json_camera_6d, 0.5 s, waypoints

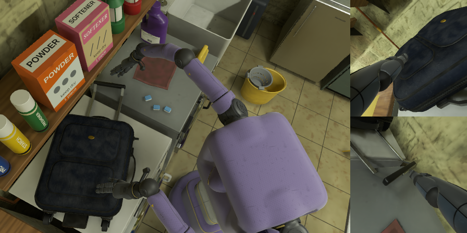R -260 -240 1525, -1 43 90, -100 6 -4, 27, tips 51 88 63, 26 130 84, 7 130 84. L -231 312 1143, -23 43 88, 97 11 20, 26, tips 51 -88 63, 26 -130 85, 7 -130 85. Camera 1357, 13 -44 -89
{"right": {"position": [-0.260, -0.240, 1.525], "rotation": [0.068, 0.899, -0.433, -0.998, 0.058, -0.035], "gripper": 0.027, "thumb": [0.051, 0.088, 0.063], "index": [0.026, 0.130, 0.084], "middle": [0.007, 0.130, 0.084]}, "left": {"position": [-0.231, 0.312, 1.143], "rotation": [0.013, -0.898, 0.440, 0.974, 0.111, 0.198], "gripper": 0.026, "thumb": [0.051, -0.088, 0.063], "index": [0.026, -0.130, 0.085], "middle": [0.007, -0.130, 0.085]}}

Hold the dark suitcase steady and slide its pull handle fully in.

{"right": {"position": [-0.258, -0.240, 1.522], "rotation": [0.068, 0.899, -0.432, -0.998, 0.058, -0.036], "gripper": 0.027, "thumb": [0.051, 0.088, 0.063], "index": [0.026, 0.131, 0.084], "middle": [0.007, 0.130, 0.083]}, "left": {"position": [-0.229, 0.312, 1.142], "rotation": [0.012, -0.898, 0.440, 0.974, 0.110, 0.198], "gripper": 0.026, "thumb": [0.052, -0.088, 0.064], "index": [0.026, -0.129, 0.085], "middle": [0.007, -0.129, 0.085]}}
